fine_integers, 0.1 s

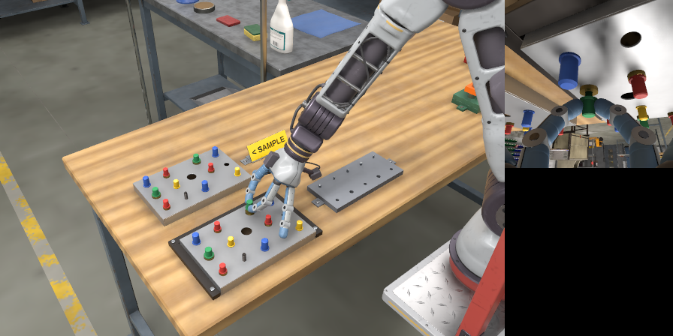R 691 303 43, 20 51 -84, -94 35 -1, 126, tips 18 -103 128, 18 103 128, -18 12 148, -18 -14 148. Camera 73 761 757, 64 -46 -62, -59 -80 -2
69128,30269,4307,-14993,21575,4311,12610,1842,-10325,12807,1842,10336,12829,-1842,1220,14783,-1842,-1352,14821

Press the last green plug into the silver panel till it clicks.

69130,30277,4212,-15039,21614,4215,12610,1842,-10025,13007,1842,10313,12853,-1842,359,14534,-1842,-389,14502
